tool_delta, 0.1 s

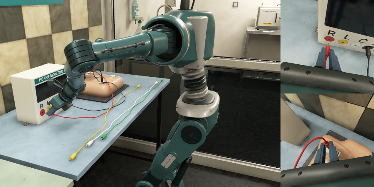R -371 400 1470, -66 69 -30, -41 1 91, 11. L -393 479 1056, -66 71 26, 36 0 93, 12. Base. Camera 538, 0 35 94, 100 -1 0

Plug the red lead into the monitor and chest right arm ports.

R497500502500499499489 L501500500500500500488 B500500500
